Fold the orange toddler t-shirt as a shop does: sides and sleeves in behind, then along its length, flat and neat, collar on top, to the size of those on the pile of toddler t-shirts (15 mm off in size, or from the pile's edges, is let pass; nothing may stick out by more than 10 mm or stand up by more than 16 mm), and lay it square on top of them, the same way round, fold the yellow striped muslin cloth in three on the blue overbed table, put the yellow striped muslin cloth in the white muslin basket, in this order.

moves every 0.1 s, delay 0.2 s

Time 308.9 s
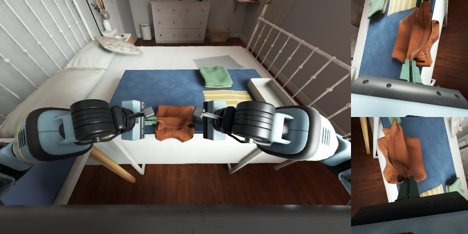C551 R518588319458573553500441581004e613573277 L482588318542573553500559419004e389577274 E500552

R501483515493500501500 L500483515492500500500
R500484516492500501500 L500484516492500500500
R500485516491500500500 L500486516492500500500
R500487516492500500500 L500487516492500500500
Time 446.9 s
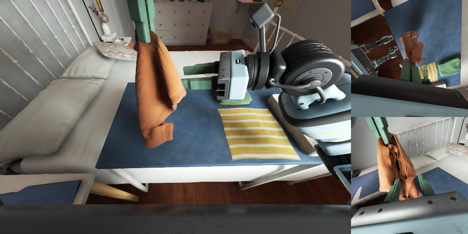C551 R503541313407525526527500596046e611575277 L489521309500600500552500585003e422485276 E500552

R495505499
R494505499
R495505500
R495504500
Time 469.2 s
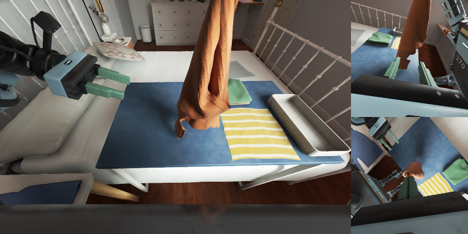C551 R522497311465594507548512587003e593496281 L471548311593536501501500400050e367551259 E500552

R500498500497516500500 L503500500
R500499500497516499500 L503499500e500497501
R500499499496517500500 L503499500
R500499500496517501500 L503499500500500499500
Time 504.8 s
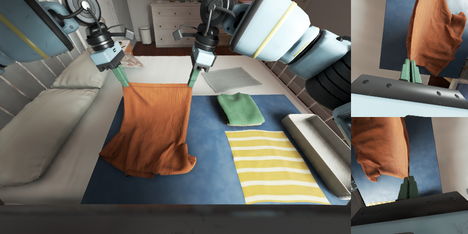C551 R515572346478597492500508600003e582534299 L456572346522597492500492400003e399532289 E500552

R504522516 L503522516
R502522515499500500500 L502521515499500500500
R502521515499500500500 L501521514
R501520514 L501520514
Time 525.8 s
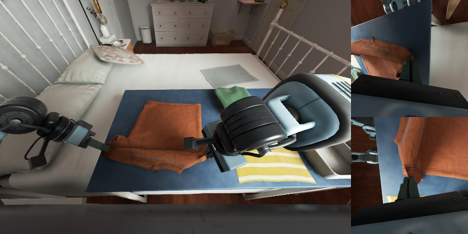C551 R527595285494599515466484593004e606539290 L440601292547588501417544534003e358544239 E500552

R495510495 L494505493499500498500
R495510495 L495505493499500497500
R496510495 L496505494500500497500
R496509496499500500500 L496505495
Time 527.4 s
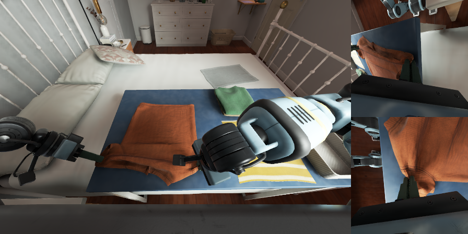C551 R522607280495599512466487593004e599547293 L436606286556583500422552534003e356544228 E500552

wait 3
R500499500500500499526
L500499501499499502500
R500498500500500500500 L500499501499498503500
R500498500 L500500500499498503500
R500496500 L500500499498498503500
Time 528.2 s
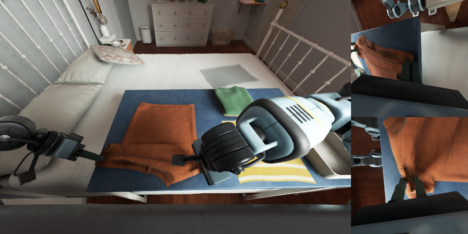C551 R522606280496599512466488593030e599547293 L436606286554584501420551532003e356544229 E500552

R500495500 L500499500498498503500
R500491501499498500500e500490500 L500499501499498504500
R500487501498496499500 L500500500499497505500
R499483503498496499500 L500500500499497506500
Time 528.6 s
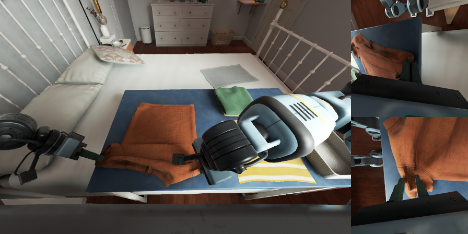C551 R522604280496599511465488593030e599544293 L436606286549587500417547529003e356544231 E500552

R498481504498495499500 L500499500498497506500
R498483506497492498500 L500499500498497504500
R498487508497490498500 L500500500499498503500
R498490511498488499500 L500500500499498503500
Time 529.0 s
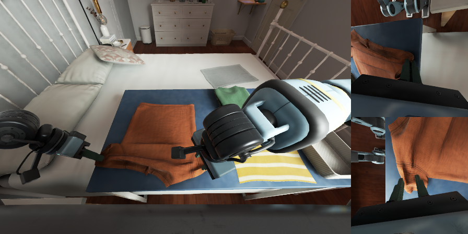C551 R522596282497600507456492590030e599539293 L436605286543591500412541523003e357545233 E500552

R498490515498487499500 L500500500499498503500
R499491518498488498500 L500500500499498503500
R498493520498488498500 L499500500499498503500
R498495521498489499500
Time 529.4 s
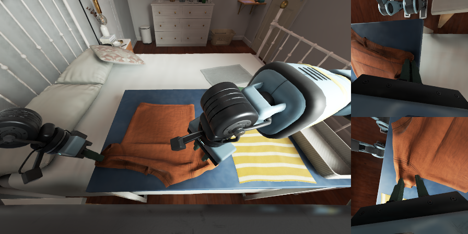C551 R521592288498600504441496580030e598537293 L436605286538592500410538520003e357545235 E500552

R498496521498490499500 L500499500500499502500
R498497522498490499500 L501499500500498502500
R497498520499491499500e495496502 L500500500499498502500
R498499512499495499500
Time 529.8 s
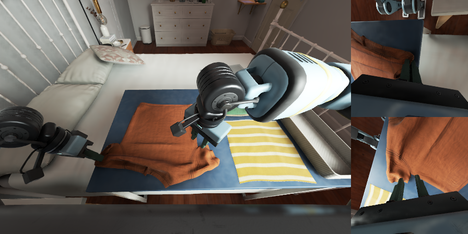C551 R520590298500600500428500570030e597537294 L436605286536593500408535518003e357545236 E500552

hold
hold
hold
hold
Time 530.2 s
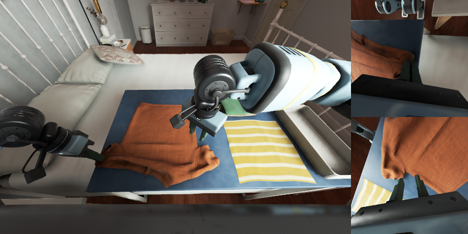C551 R519590301501600499425501566030e596536294 L436606286535594500408534517003e357545237 E500552

L501500501 B500499502
L502500502500501500500 B501499504
L503500502 B501498507
L503500503500502500500 B501498509
L503500503500502500500 B501497511
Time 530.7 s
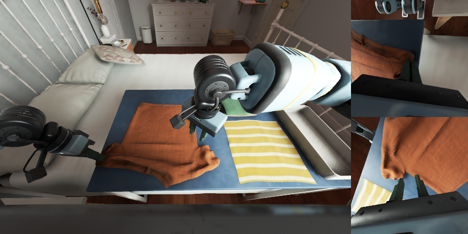C551 R519590301501600500425501567030e596536295 L436606286535594500408534518003e358545238 E500552

L504500504500503500500 B502496512
L505500505500503500500 B502496514
L506500506500503500500 B502496516
L506500506500503500500 B502495518
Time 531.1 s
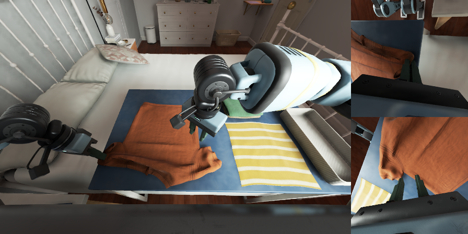C551 R519590301501600500425501567030e595536295 L438606288535594498408534521003e359546241 E500552

L506499506500504500500 B502495519
L508499506500504500500 B502494520
L508500506500504500500 B503494521
L508500506500504500500 B503494523
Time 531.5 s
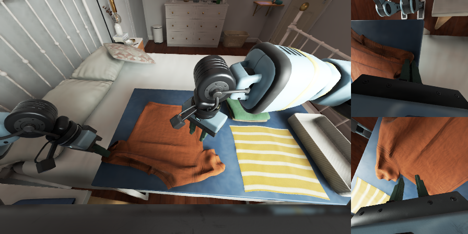C551 R519590301501600500425501567030e595536295 L440605291535594496410534526003e361546245 E500552

L508500507500505500500e506498514 B503494523
L509500507500505500500 B503493523
L509500506501504500500 B503493524
L509500506500504500500 B503493524
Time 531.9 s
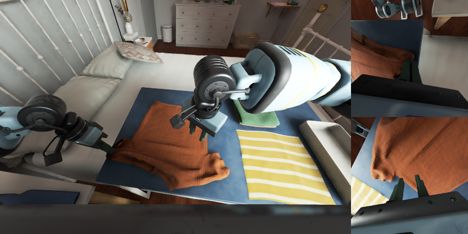C551 R519590301501600500425501567030e595536295 L444605293534594494412534532003e363546251 E500552

L509500506500505500500 B503494523
L509500506500505500500 B503494523
L509500505500504500500 B503494523
L509500505500504500500 B503494522
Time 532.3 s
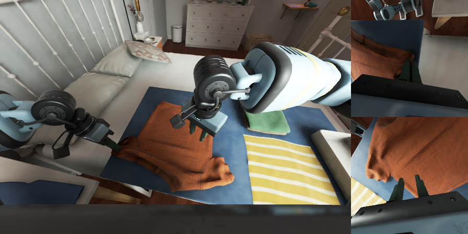C551 R519590301501600500425501567030e595536295 L448605296534594492414534539003e366547257 E500552

L508500505500504500500 B502494521
L508500504500504500500 B502494520
L508500504500504500500 B502495518
L507500504500503500500 B502495517
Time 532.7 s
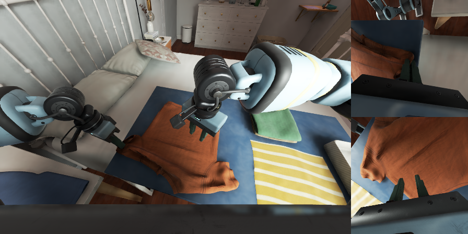C551 R519590301501600499425501567030e595536295 L452605298533594490417534544003e369548262 E500552

L506500503500503500500 B502496515
L505500502 B502496514
L504500503500502500500 B502497512
L504500502500502500500 B501497510
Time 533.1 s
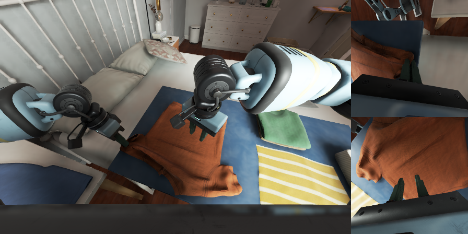C551 R519590301501600500425501567030e595536295 L455605299533594488419534548003e371548265 E500552

L503500501 B501498507
L502500501500501500500 B500499505
B500499503
hold
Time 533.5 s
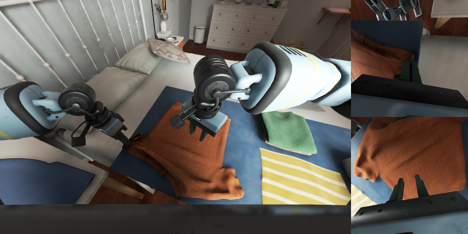C551 R519590301501600500425501567030e596536295 L456605300532594487420534550003e372548267 E500552

hold
hold
hold
R502500506500499500540
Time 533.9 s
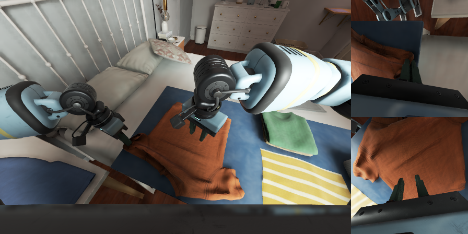C551 R519590301501600500425501567030e596536294 L457605300532594487421534550003e373548268 E500552

R504500512501497500540
R505501516501496499540
R506501518501496499540
R506502520501495500538
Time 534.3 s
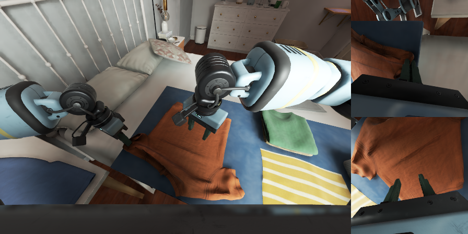C551 R521590305501600501423500564062e596536294 L457605300532594487421534550003e373548268 E500552

R507503522501495500500
R507504523502495499500
R507504523502494499500
R507505524501493499500
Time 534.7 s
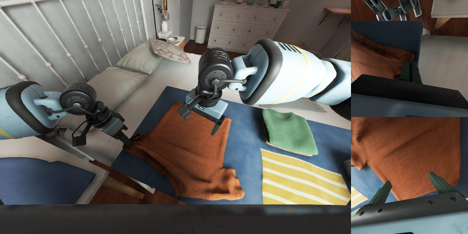C551 R524591314502600502419500558100e597537294 L457605300532594487421534550003e373548268 E500552

R507506525502494499500
R507507524502494499500
R507507523502494500500
R507508523502494500500
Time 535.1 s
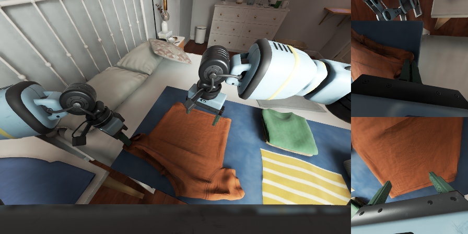C551 R527594325503600505413500550100e597539294 L457605300532594487420534550003e373548268 E500552

R507509523502495499500
R506512522502495499500
R505514520502496499500
R504515515502497499500
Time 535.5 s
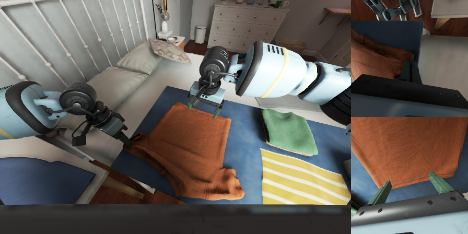C551 R529598335503600508409499542100e596541295 L457605300532594487420534550003e373548268 E500552

R503515509501497499500e497503501
R501516505
R500515502
R500510500
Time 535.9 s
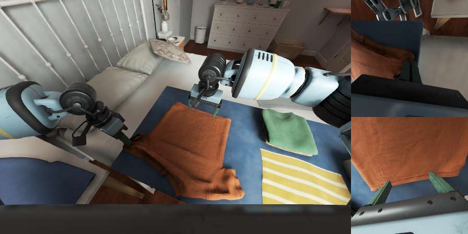C551 R531605340504599509408500539100e594543295 L457606301532594487421534550003e373548268 E500552

hold
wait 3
R500501500
hold
R501502500
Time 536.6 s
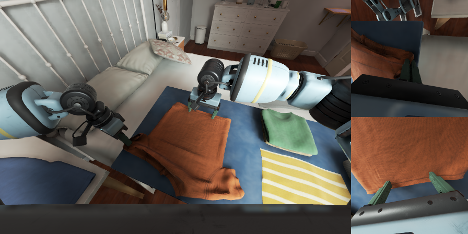C551 R531607340504599509408500539100e594545295 L457606301532594487421534550003e373548268 E500552

R500502500
R500502500
R500502500
R500502501
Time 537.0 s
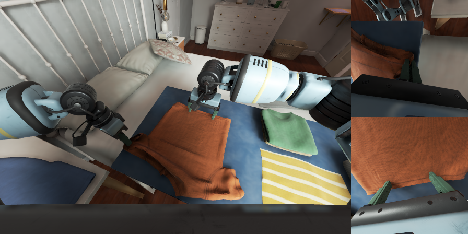C551 R531608340504599509408500539100e594545295 L457606301532594487421534550003e373548268 E500552

R500502501
R500502500
R500503500
hold
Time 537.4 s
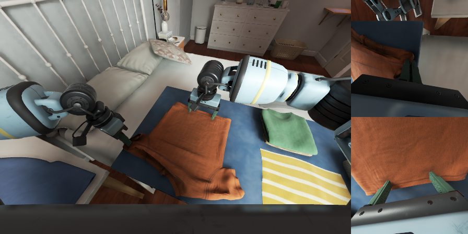C551 R531609340504599509408500539100e594545295 L457606301532594487421534550003e373548268 E500552

hold
R501502503 L501500503
R502502505 L502500505
R503502506 L503499506
R503502506 L503499506
R503502506 L503499506
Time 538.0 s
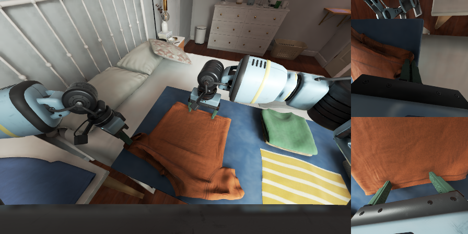C551 R531609342504600509408500539100e594545295 L457605302532594487420534550003e374549269 E500552

R503502507 L503500506
R503502507 L503500506
R503502506 L503499506
R503502506 L502499506
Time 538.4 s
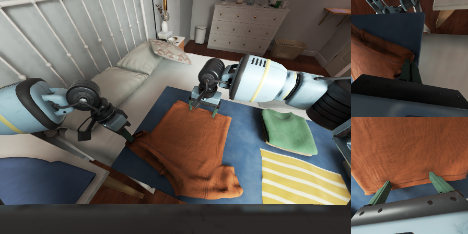C551 R532609344504600509408500539100e593545296 L458605305532594487420534550003e375549271 E500552

R503502506 L502500506
R503502506 L503500506
R503502507 L503499506
R502502507 L503499506
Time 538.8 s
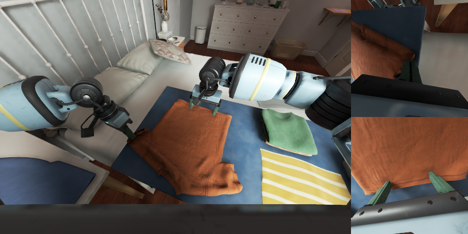C551 R534609347504599509408500539100e593546296 L460605307532594487421534550003e377549273 E500552

R502502506 L502500506
R502502506 L502500506
R503502506 L503500506
R503502506 L503499506
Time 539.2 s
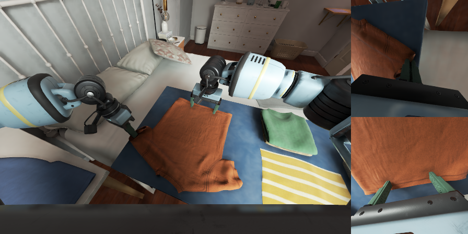C551 R534609349504599509408500539100e592546296 L461605310532594487420534550003e378549274 E500552

R503502506 L503499506
R503502506 L502500506
R503502507 L502500506
R502502507 L503499506
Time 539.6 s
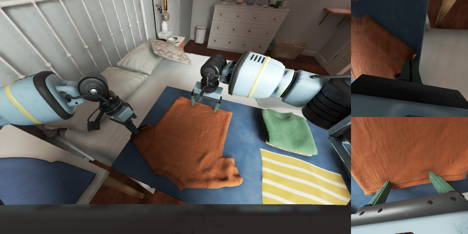C551 R536609352504599509408500539100e591546296 L462604312532594487420534550003e380549276 E500552

R502502506 L503499506
R503502506 L503500506
R503502506 L502500506
L501500504
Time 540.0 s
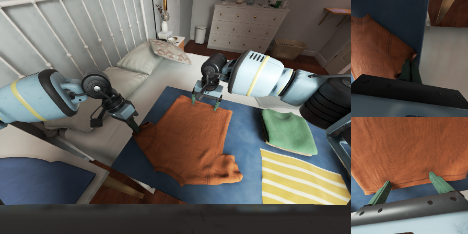C551 R537608355504599509408500539100e590546297 L463604315532594487420534550003e382549278 E500552

hold
R500502501
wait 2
R500496500501500500494
R499491501
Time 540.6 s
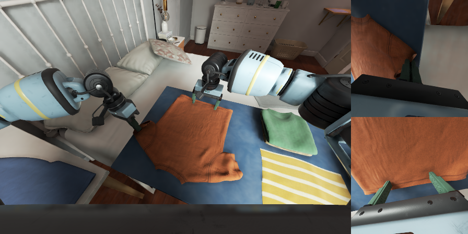C551 R537608356504599509408500539100e590546297 L463604316532594487420534550003e382549278 E500552

R498488501
R496488501500500500494
R493489502500501500500
R489490504500501499494
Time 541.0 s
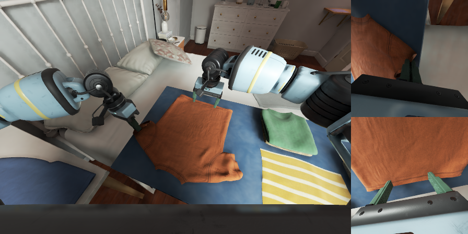C551 R536604356504599510408500539088e589544297 L463604316532594487420534550003e382549278 E500552

R484491506501501499500
R479492507501501499494
R478493508500502499500
R477495508500502499494
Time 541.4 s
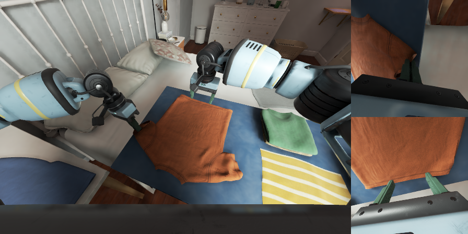C551 R529600358505599511409500540076e582542299 L463604316532594487420534550003e382549278 E500552

R478498508
R480500508501501499494
R481501508
R481502508500501499494
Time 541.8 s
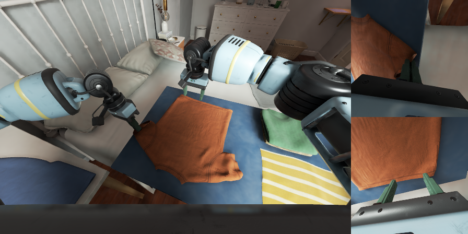C551 R520599362507599511410502543064e570541301 L463604316532594487420534550003e382549278 E500552

R482503508500501499500
R483504507500501499494
R485505507501501499500
R486505506501501499494
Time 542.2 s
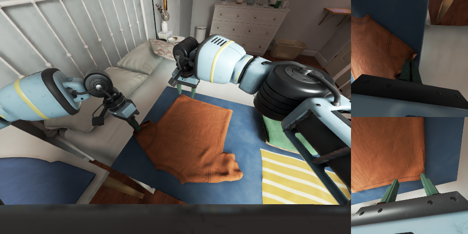C551 R512600365509599511410503544052e557542300 L463604316532594487420534550003e382549278 E500552

R488506506
R490505505500501500494
R494503502
R498501501500500500494
